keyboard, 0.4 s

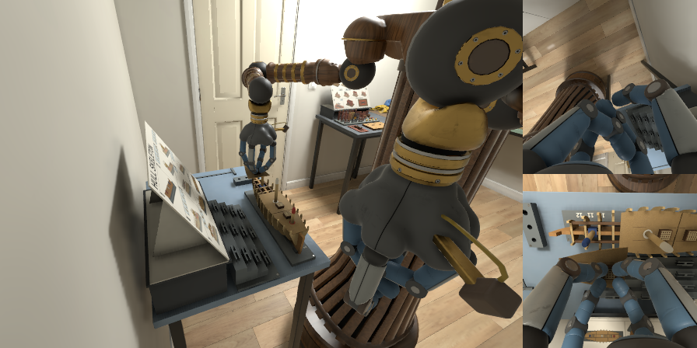R 0 439 838, -1 100 0, -36 0 -93, 17, tips 0 -18 178, 19 0 177, 1 19 178, -21 -1 178. L 161 289 212, 1 100 0, -73 1 -68, 5, tips 0 17 168, -25 0 113, -1 -7 177, 15 0 151. Base. Camera 645, 2 49 87, 100 -4 0

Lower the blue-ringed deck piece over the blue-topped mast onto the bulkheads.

R> d34 r4 w20 x15 L> w1
